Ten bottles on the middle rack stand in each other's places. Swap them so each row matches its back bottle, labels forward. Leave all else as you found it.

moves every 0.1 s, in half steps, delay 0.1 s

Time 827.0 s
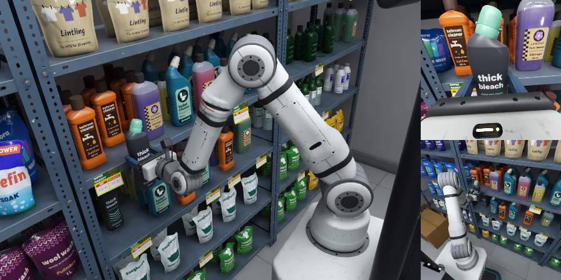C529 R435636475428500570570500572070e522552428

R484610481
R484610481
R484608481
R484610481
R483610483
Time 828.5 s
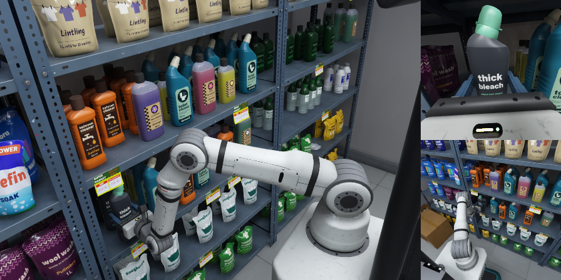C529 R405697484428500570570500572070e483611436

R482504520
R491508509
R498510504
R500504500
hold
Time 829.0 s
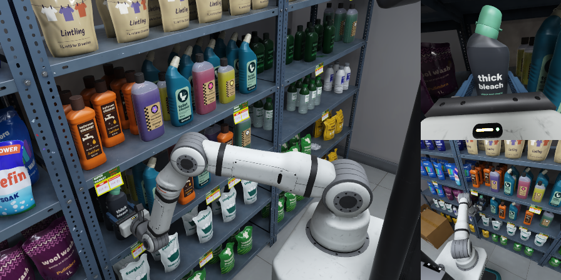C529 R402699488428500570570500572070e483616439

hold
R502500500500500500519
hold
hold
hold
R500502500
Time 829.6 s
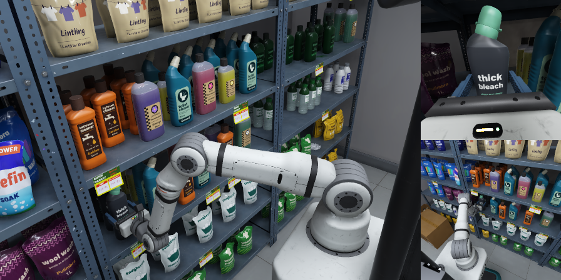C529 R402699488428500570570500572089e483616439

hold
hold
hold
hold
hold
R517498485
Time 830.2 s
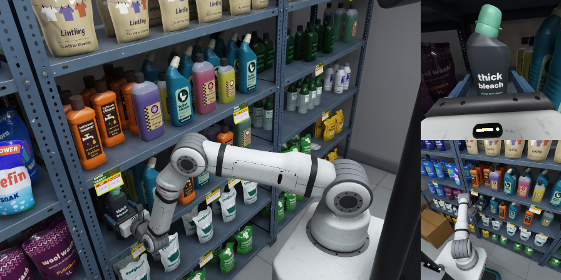C529 R402700488428500570570500572089e482616439

R535498465
R554496447
R565494439500500500521
R580484443
R589466459
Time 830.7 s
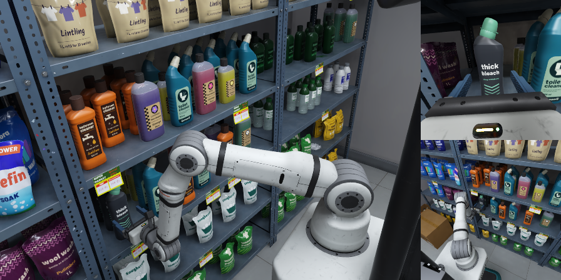C529 R416698475428500569569500572092e483609432

R587444489
R580428520
R570420543
R563418555
R559416557
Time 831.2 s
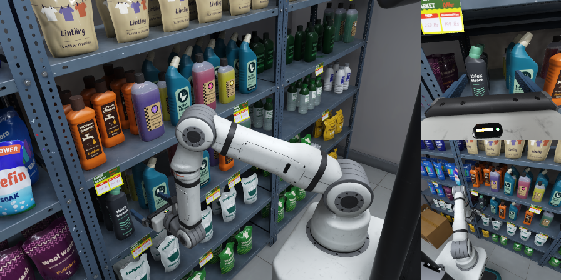C529 R436681480428500569569500572110e491589437

R557416560
R557418560
R557418560
R557418558
R557418558
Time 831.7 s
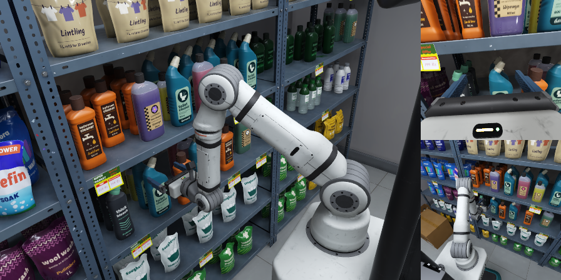C529 R451660496428500569569500572110e509568449

R557418558
R555418558
R555418558
R557418560
R557418560
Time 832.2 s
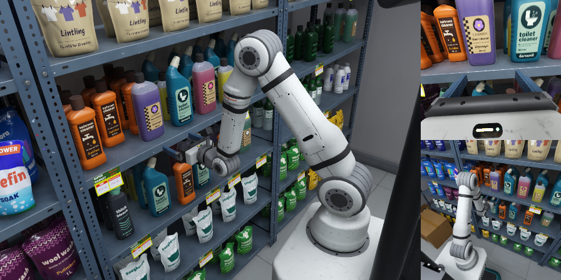C529 R466638511428500569569499572110e533551452

R557418560
R553418560
R549420560
R537430561
R523444558
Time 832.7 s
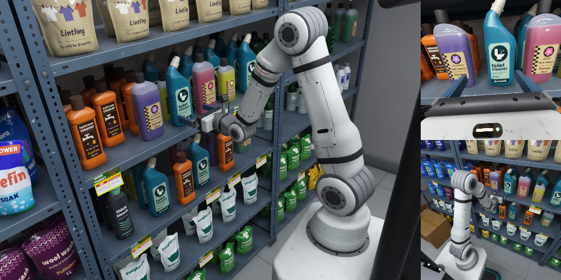C529 R479618527428500569569499572110e555541447

R502464548
R491480535498500502500
R489492519
hold
R500500500
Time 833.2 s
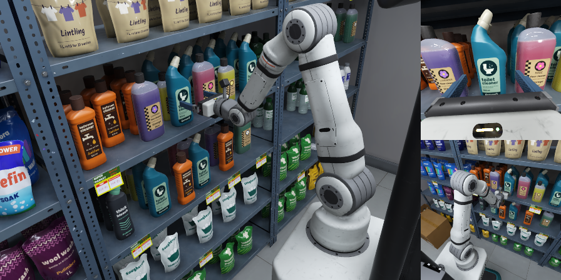C529 R479612535428500569569500572110e557540448

R500500500
hold
hold
hold
R487498511
R472500524
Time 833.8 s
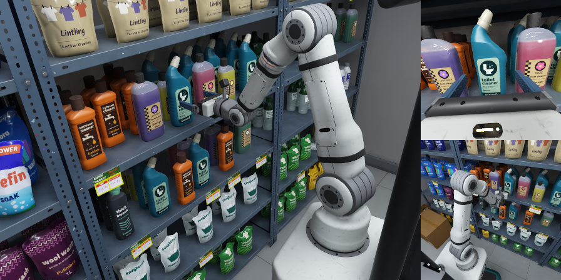C529 R479612535428500569569500572110e556540448

R461502535
R459502539
R459498541
R461498539
R467500533
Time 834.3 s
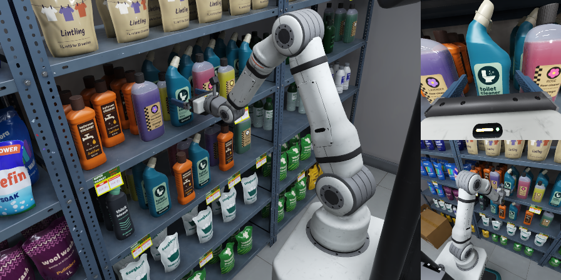C529 R468612544428500569569500572110e550545455

R474500526
R482500520
R487500513
R493500507
hold
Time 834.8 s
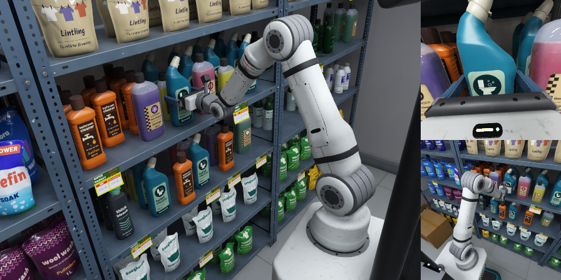C529 R462612550428500569569500572110e547547459

hold
R500498500500500500460
R500498500500500500460
R500500500500500500460
hold
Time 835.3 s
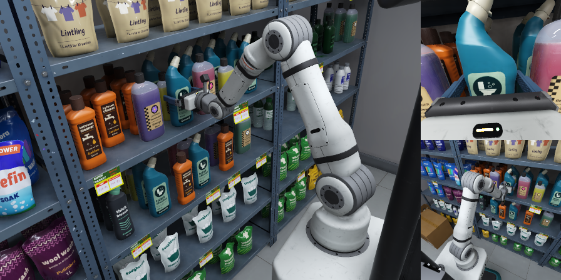C529 R462612550428500569569500572100e547547459

R500500500500500500460
R500500500500500500490
R500498500500500500490
R500488500500500500490
R500478500
R502476500
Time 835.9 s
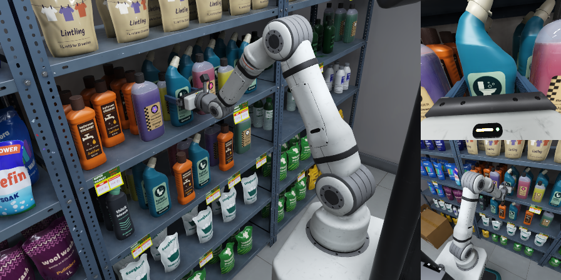C529 R462612550428501569569500572099e547547458

hold
R502488498
hold
hold
hold
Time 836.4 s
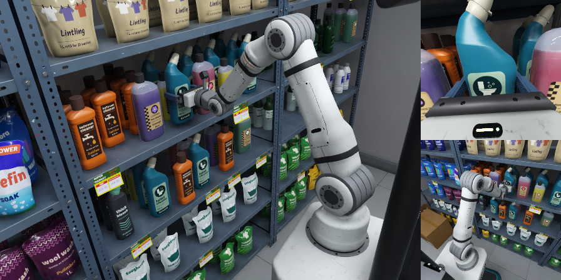C529 R462609550428500569569500572099e548546457

hold
R517496485
R535494465
R556492445
R569494436
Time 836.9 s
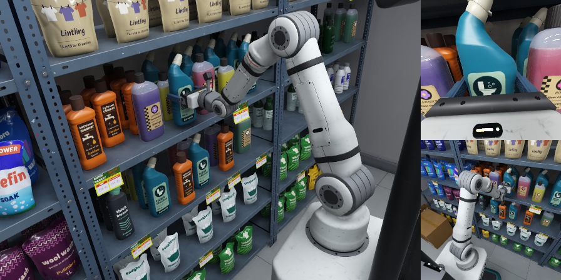C529 R467609546428500569569500572099e550545455

R581504435
R590514445
R592534475
R589554507
R577570536
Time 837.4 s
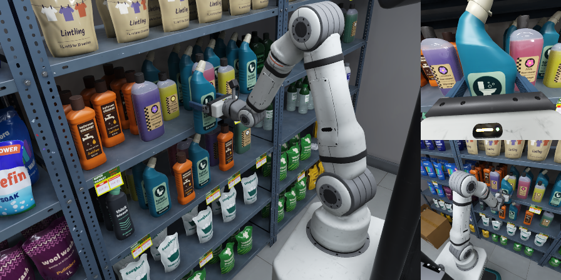C529 R491616534428500569569500572099e560540450

R570574551
R565574559
R563572561
R563574561
R563572559
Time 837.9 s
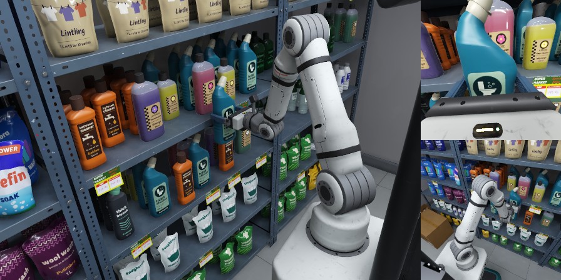C529 R507637550428500569569500572099e561552474

R563572559
R561572559
R559572559
R561572559
R561572559
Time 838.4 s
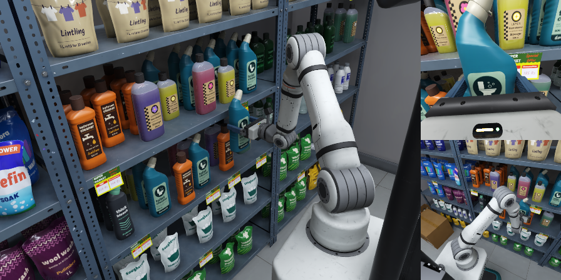C529 R521655564428500569569500572099e567565491

R561572559500502502500
R561570559
R561570559
R561572559
R561572559
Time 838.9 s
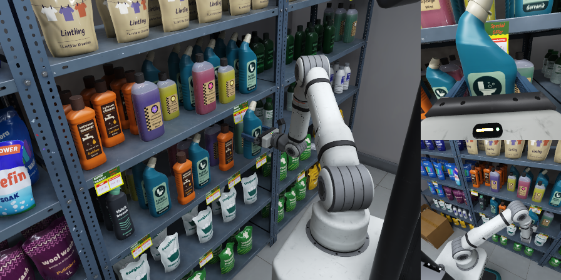C529 R539677582428500570570500572099e581590509

R555572562
R546568569
R523560580
R497548587
R470528579
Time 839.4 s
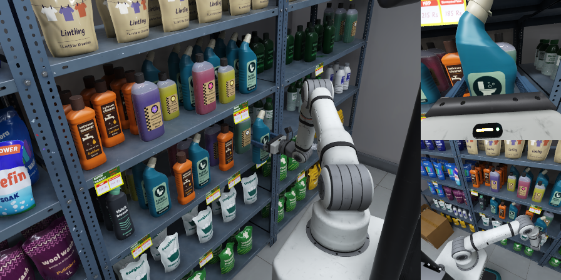C529 R547695602428500569569500572099e587613517

R453508564
R452494548
R459492535
R472498524
R481504516
